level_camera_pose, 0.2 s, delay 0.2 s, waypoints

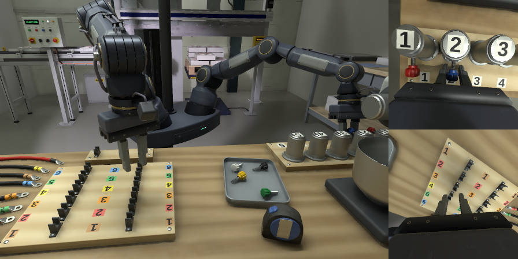R -128 270 427, 0 100 0, -76 0 -65, 27. L 516 340 679, 3 94 -34, -99 0 -11, 26. Camera 1231, 0 41 91, 100 -1 0
R468568357500600500424500435027 L629585420503594466401500489026

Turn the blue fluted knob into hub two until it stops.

R468567357500600500424499435027 L630575420503594465401500489025
